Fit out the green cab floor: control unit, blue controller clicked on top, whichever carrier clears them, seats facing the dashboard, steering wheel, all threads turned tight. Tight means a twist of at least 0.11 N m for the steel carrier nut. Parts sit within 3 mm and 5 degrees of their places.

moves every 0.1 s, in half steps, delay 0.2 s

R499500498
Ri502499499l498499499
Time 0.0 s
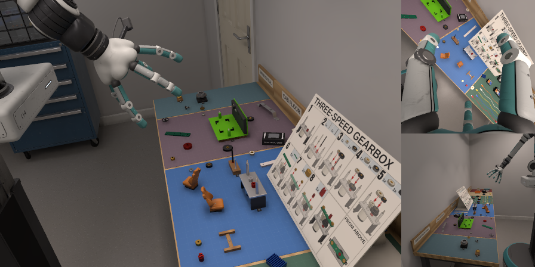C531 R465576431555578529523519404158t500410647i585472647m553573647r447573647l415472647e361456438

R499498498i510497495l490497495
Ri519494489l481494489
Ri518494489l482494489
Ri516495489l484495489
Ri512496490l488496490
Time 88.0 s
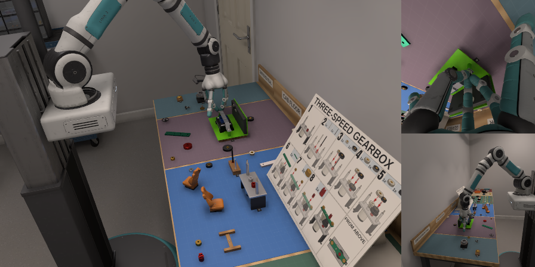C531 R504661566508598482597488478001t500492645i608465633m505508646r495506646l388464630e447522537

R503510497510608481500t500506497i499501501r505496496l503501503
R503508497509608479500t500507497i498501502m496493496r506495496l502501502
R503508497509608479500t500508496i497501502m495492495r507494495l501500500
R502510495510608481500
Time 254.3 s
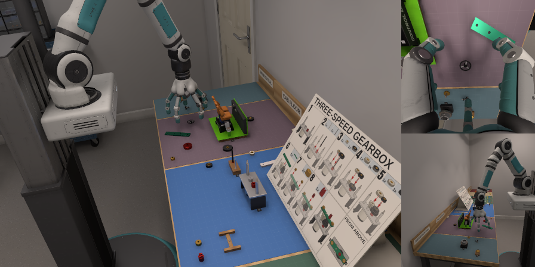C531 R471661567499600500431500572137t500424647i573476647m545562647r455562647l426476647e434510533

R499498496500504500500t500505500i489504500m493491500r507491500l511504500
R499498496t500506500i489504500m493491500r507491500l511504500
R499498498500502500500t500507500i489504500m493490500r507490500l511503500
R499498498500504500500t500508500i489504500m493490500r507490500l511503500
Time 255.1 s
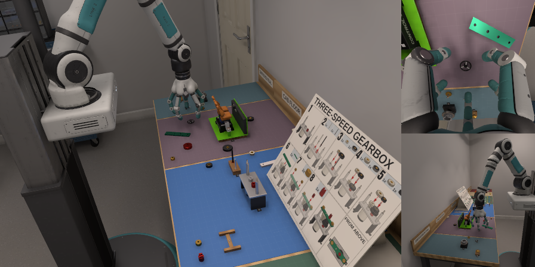C531 R472661566499600500434499575090t500441647i548485647m529540647r471540647l451484647e434510533

R501498497t500510500i488504500m493490500r507490500l512504500
R500498496500504500500t500511500i489504500m493490500r507490500l512504500
Rt500511500i495502500m497495500r503496500l507502500
R499498498501502497500t500511500i495502500m497495500r503496500l506502500
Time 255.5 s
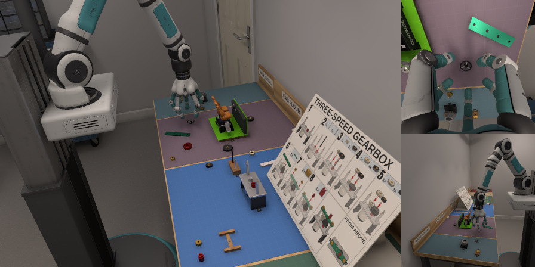C531 R472661566499600500436499577064t500453647i534489647m521529647r479529647l465489647e434510533

R499498498501502497500t500511500i497501500r502497500l504501500
R499500498500504500500t500507500i497501499m498498499r502498499l503501499
Rt500510496i484505493m490487493r510486493l516505493
R499502498500504500500t500501500i499500500m499500500r501499500l501500500
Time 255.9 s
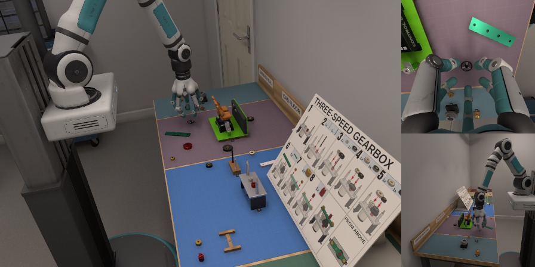C531 R472661566500600500438500578048t500465647i530490647m518525647r482525647l470490647e434510533

R499502498t500503500
R499504498500502500500t500508498i492503497m495493497r505494497l508503497
R499504498500502500500t500499501i504499501m502503501r497503501l497499501
R499504496500504500500t500499501i502500501m501501501r498502501l498499501
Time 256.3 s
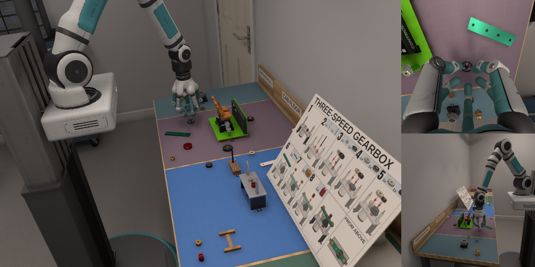C531 R472662566500600500439500579039t500471646i525492646m515522646r485521645l475492646e435510534

R499506496i508497503m505506503r495507503l492497503
R499506498500504500500
R499506498
R499506498502502499500i501500500m501501500l499500500
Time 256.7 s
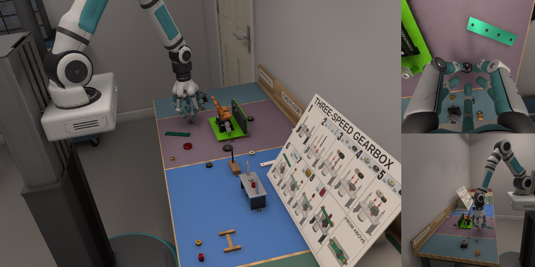C531 R472664566500600500441500581043t500469647i528491647m517523647r483524646l472491647e436511534

R499506496502504499500
R499506496
R499504498500502500500
R499504498500502500500
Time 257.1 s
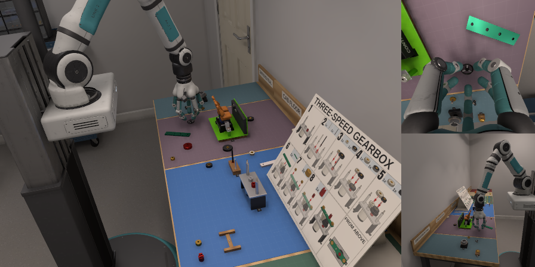C531 R472665566500600501443500582044t500469647i529491647m518524647r482524647l471491647e437512535

R499504498500504500500
R499504498
R499502498500502500500
R499502496500504500500
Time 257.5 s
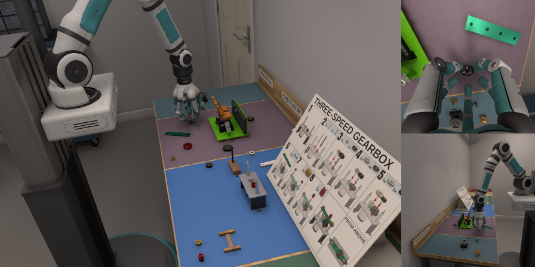C531 R473666566500600500445500583045t500469647i529491647m518524647r482524647l471491647e437513535

hold
R499500498500502500500
hold
R499498498
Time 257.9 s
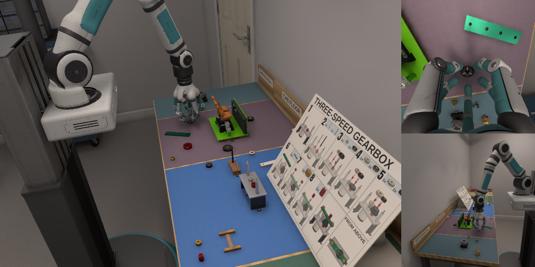C531 R473667566500600500447500585045t500469647i529491647m518524647r482524647l471491647e438513536

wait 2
R499508498500502500500
R500518500
R500522500
R499518498
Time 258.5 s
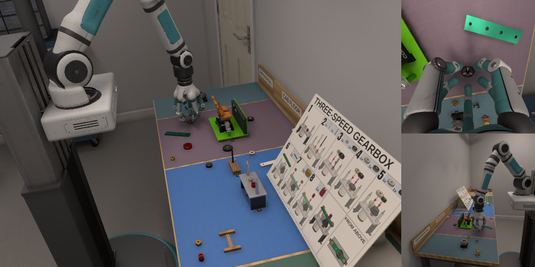C531 R473669566499600500448500585045t500469647i529491647m518524647r482524647l471491647e439515537

R499510498
R499504498
R499502498
hold
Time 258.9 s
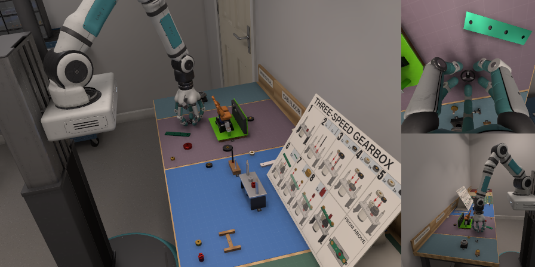C531 R473672566500600500448500585045t500469647i529491647m518524647r482524647l471491647e441517538

hold
Rt500502500i498500500m499499500r501499500l501500500
Rt500505500i495501500m497496500r503496500l505501500
hold
Rt500505500i495502500m497496500r503496500l505502500
Rt500505500i495502500m497496500r503496500l505502500
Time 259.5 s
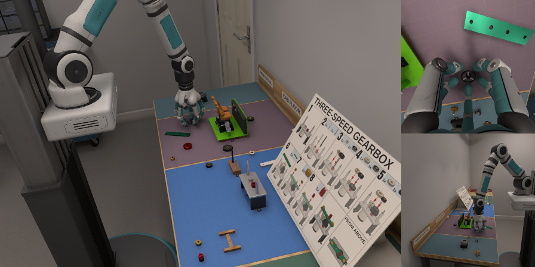C531 R473672566500600500448500585038t500473647i525491647m516522647r484522647l474491647e441517538

Rt500505500i495502500m497496500r503496500l505502500
Rt500505500i495502500m497496500r503496500l505502500
Rt500501500i497501500m497495500r500499500l505502500
Rt500503499i496501498m497497498r503496498l504501498
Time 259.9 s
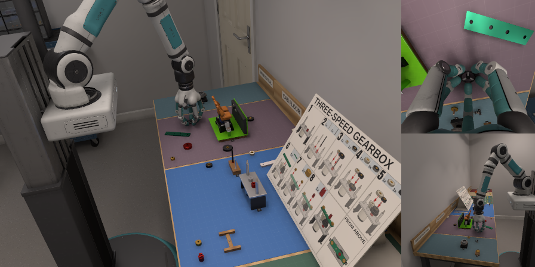C531 R473672566500600500448500585030t500478647i521493647m513518647r486519647l479493647e441517538

Rt500506496i491503495m495493495r505492495l508503495
Rt500508496i490503494m494492494r507491494l510503494
Rr506492495
Rt500506497l509503496
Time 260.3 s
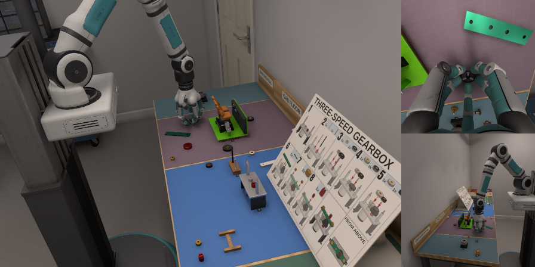C531 R473672566500600500448500585028t500479647i520494647m513517647r487518647l480493647e441517538

hold
Ri491502496
R497494499500502500500
R499472498500504500500
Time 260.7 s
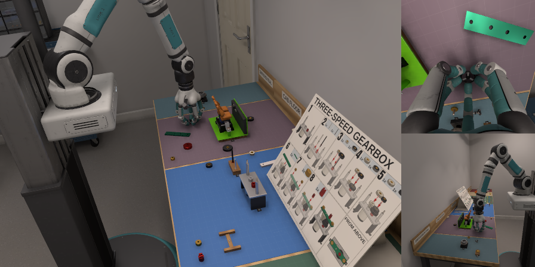C531 R473673566500600500448500585027t500479646i520494646m512517646r487518646l480493646e441517538

R501444497500510500500
R509412495502526499500
R519390493500544500500
R538382487500556500500
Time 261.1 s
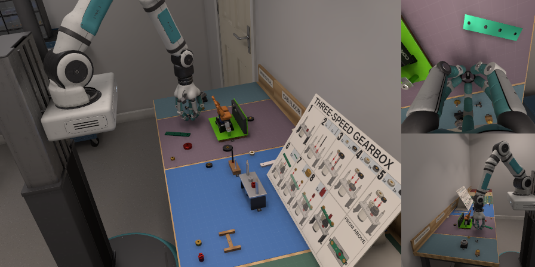C531 R474661566500600500456500590027t500478646i520494646m512517646r487518646l480493647e435510533

R558388484500564500500
R580406480500568500500
R596424477500572500500
R610450474500572500500
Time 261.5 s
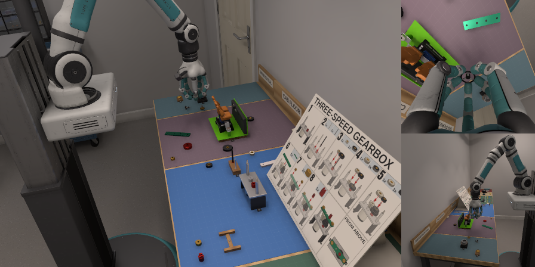C531 R489636562500600501508499600027t500478646i520494646m512517646r487518646l480493647e428502522

R616476472499568498500
R609514472497560499500
R591542475500552500500
R558560484502540499500
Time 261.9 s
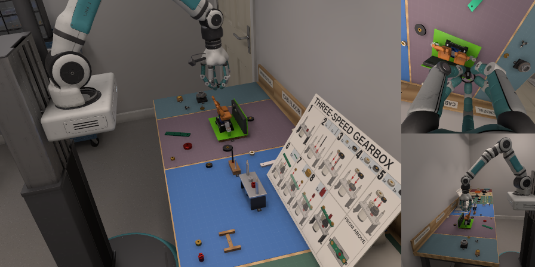C531 R513634557500600500553500584027t500478646i520494646m512517646r487518646l480493647e439507521

R529564491501528497500t500507497i491501496m495493496r505493496l509504495
R509552496499516498500
R499536498499506498500
R497518499
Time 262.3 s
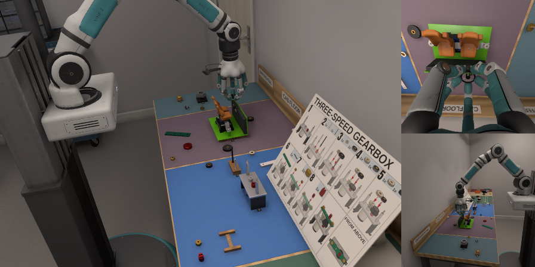C531 R519646555500600500568500573027t500479646i520493646m513517646r487518646l480493646e449516523

hold
hold
hold
R499500496500504500500
R499502496500508500500
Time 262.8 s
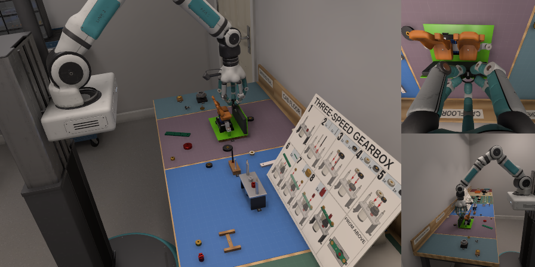C531 R519648555501600500568500573027t500479646i520493646m513517646r487518646l480493646e450517524

R497502497
R497502497
R497502499
R499504498
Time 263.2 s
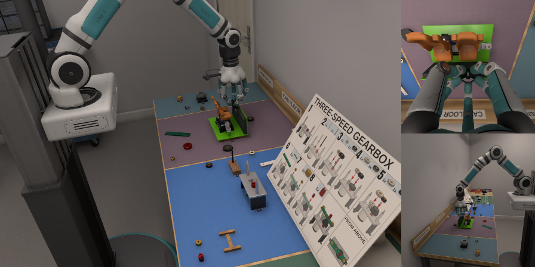C531 R519649555501600500571500571027t500479646i520493646m513517646r487518646l480493646e450517524

R499504498
R499504496
Ri491503496r504492496l509503496
hold
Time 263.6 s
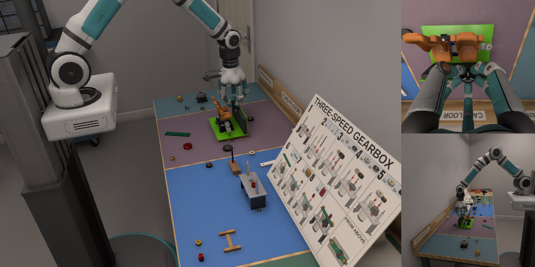C531 R519650555501600500571500571027t500479646i520493646m513517646r487518646l480493646e451518524

hold
Rt500503498i495501498m497496498r502496498l504502498
Rt500499500i500499500m500499500r501500500l500501500
Rm501500500r500501500l499500500
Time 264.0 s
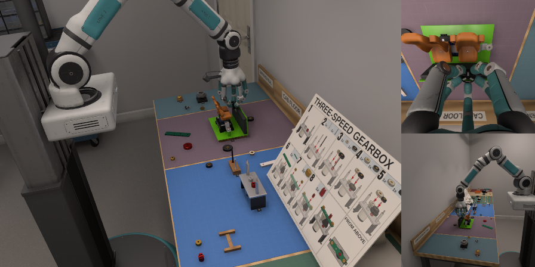C531 R519651555501600500571500571027t500479646i521493647m513517646r487517646l480493646e451518524

Ri501499500m501501500r500501500
Rt500499500l499500500
Ri501500500m500501500r499501500
Rt500496500i503499500m502503500r498503500l497499500
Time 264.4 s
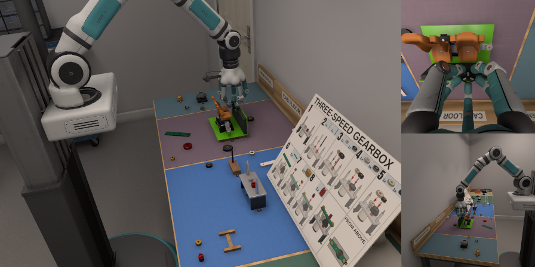C531 R519651555501600500571500571031t500477647i522492647m514518647r486519647l478493647e451518524

Rt500497500
Rr499502500
Rl498499500
R499490498i501500500m500501500
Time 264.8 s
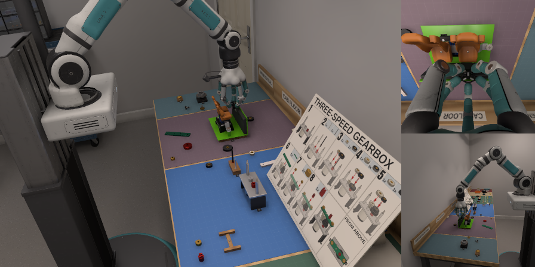C531 R519651555501600500571500571037t500474647i525492647m516521647r485522647l476492647e451518524

R499476498
R497472499t500504500i496502500m497497500r502497500l504501500
Rt500507500i492503500m495494500r504494500l507502500
Rt500510500i489504500m494491500r506491500l510503500
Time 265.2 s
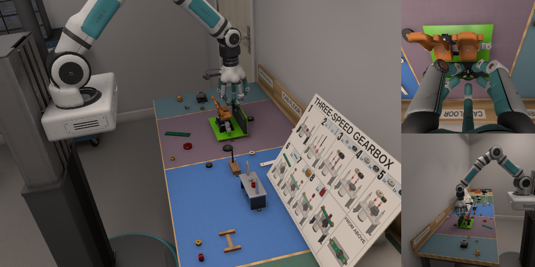C531 R519647555501600500571500571035t500475647i524492647m515521647r485521647l476492647e449516523

Rt500509500i494502500m495493500l509503500
Rt500510495i485505492m491487492r509487492l515505492
R499498496t500501499i498501499m499498499r501498499l501501499
Rt500501501i498501501m499498501r501498501l501501501
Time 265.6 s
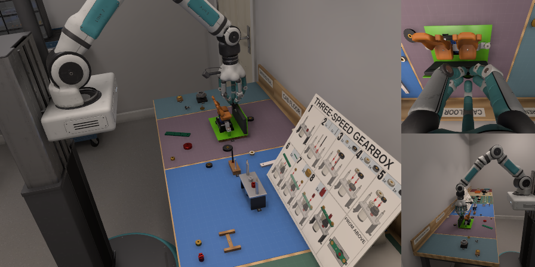C531 R519647555501600500571500571009t500487645i512496644m507510644r493510644l489496644e449516523

Rt500501501i498501500m499498500r501499500l502501500
Rt500516491i479507485m487482485r513482486l521507486
Rt500501500i499500500m499500500r500500501l500500501
R499500498t500501500i498501500m499499500r500499500l501500500
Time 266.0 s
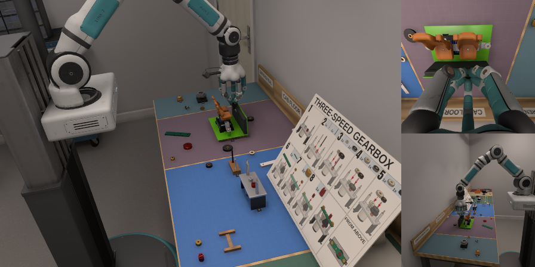C531 R519647555501600500571500571006t500489645i510497644m506508644r494509644l490497644e449516523

R499508498t500499500i499500500
R499514498t500499500i501500500m501501500r500500501l499500500
R497518499t500499501i502500501m501501501r499501501l498500501
R497520499t500499501i500501500m500499500r500501500l499500500
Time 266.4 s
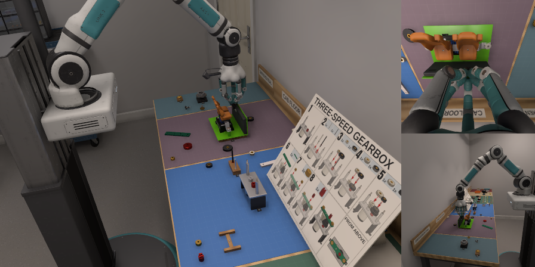C531 R519649555501600500571500571008t500488645i511496645m507509645r493510646l489496645e450517524

R497528499t500505497i491503495m495493495r505493495l508503495
R499532498t500511494i483505490m490486490r510487490l516505490
Rt500514492i479507486m487482486r513483486l520507486
Rt500518489i475508480m484478480r516478480l525509480
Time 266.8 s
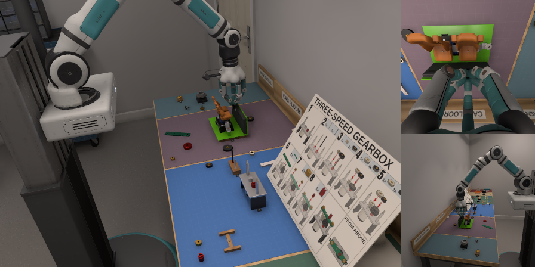C531 R518649555501600499571500571005t500489644i509497644m506508644r494508645l491497644e451518524

Rt500519488i474509478m484477479r516477478l526509479
Rl525508480
Rt500517489i476508480m485478480r516478479l524508481
hold
R500522500m485479480
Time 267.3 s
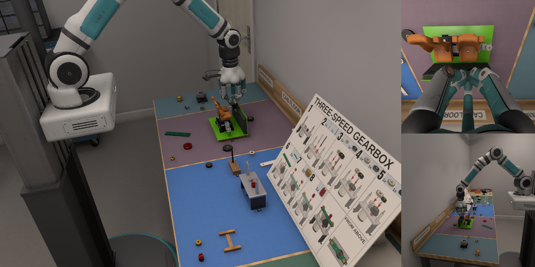C531 R518649555501600499571500571003t500490643i507497644m505507644r495507644l493497643e451518524

R500510500i476508479l524508480
R500500500t500516490i478508482m486481482r514480481l521507482
R500492500t500507496i489504492m493490492r508489491l511504492
R499488498t500495502i505499501m503503501r498503500l495499501
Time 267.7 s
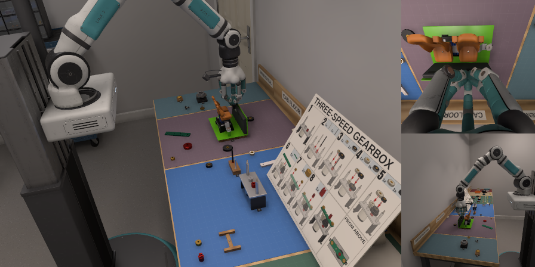C531 R519649555500600499571500571003t500490643i507497644m505507644r495507644l493497643e450518524

R499484496t500490503i512497503m507509503r494509502l489497503
Rt500493502i509498502m505507502r495507502l491498502
R497494497t500493502i509497502m505507502r495507502l491497502
Rt500492501i509497501m505507501r495507501l491497501
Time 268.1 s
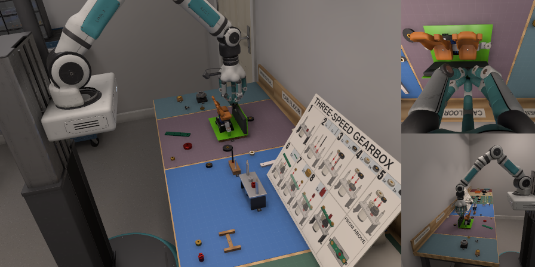C531 R519647555501600500571500571018t500482646i515495646m510513646r490513645l485495646e449516523

R499498498t500491501i509497501m506508501r495508501l491497501
Rt500494500i507498500r496506500
Rt500497500
Rm501501500
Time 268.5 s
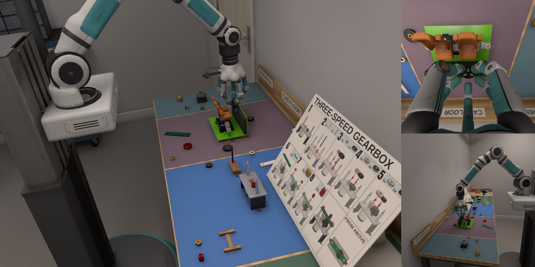C531 R519647555501600500571500571037t500473647i525492647m516522647r485521647l475492647e449516523

hold
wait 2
R497472499
R492444501502498499500
R465432520503490497500
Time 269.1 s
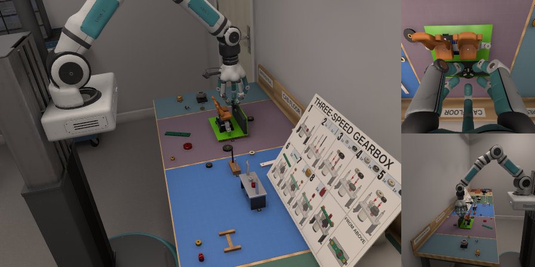C531 R519645555501600500571500571039t500473647i526492647m516522647r484522646l474492647e448515523

R432438541503484492500t500499500i501499500m501501500r499501500l499500500
R412444556509480484500t500495500i504498500m503504500r497504500l495498500
R407452558515476477500t500492500i507497500m505507500r495506500l492497500
R406456556521474470500t500490500i509497500m506508500r494507500l491497500
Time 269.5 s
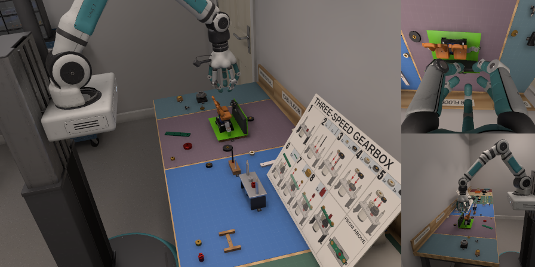C531 R507632564508600504563492578041t500472647i527491647m517523647r483523646l473491647e434505521

R406456556524472469500
R406458556525472471500
R407460558524474473500t500499500
R409462557522476479500r500501500
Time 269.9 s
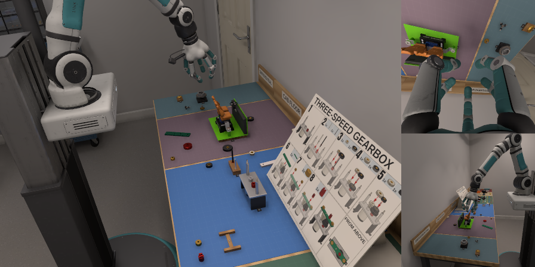C531 R488623577527594523541467585060t500462647i535488647m522530647r478530646l465488647e413495515

R410464556519476484500
R423472549515480490500
R435478543509484496500
R453488533506490500500
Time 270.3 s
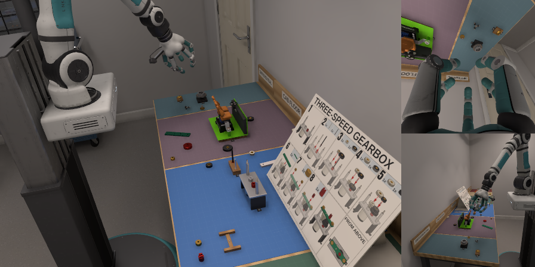C531 R469615590534585540521451585061t500462647i536488647m523531647r478531646l464488647e401491508

R468496521504494500500
R482498509
hold
hold
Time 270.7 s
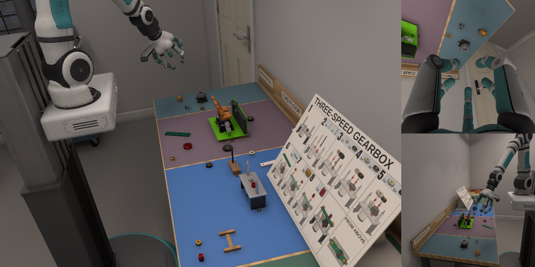C531 R462614595532583545517449584061t500462647i536488647m523531647r478531646l464488647e399491507

hold
hold
hold
hold
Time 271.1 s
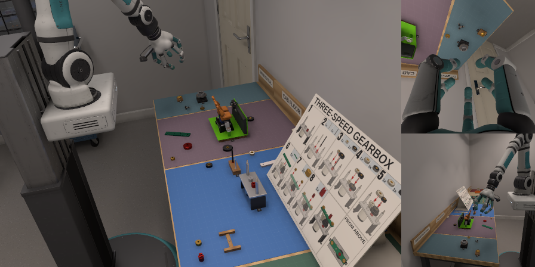C531 R462614595532584545517449584061t500462647i536488647m523531647r478531646l464488647e399491507

hold
hold
hold
hold
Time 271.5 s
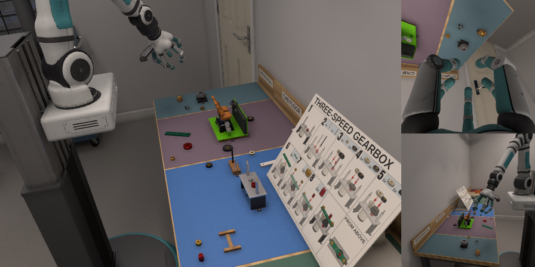C531 R462614595532584545517449584061t500462647i536488647m523531647r478531646l464488647e399491507

hold
hold
hold
hold
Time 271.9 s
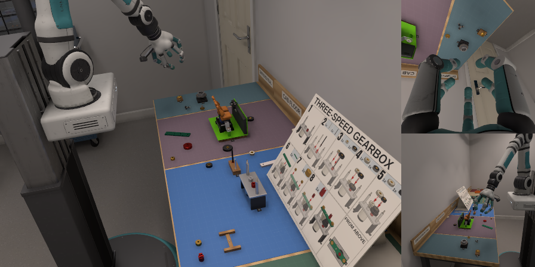C531 R462614595532584545517449584061t500462647i536488647m523531647r478531646l464488647e399491507

done
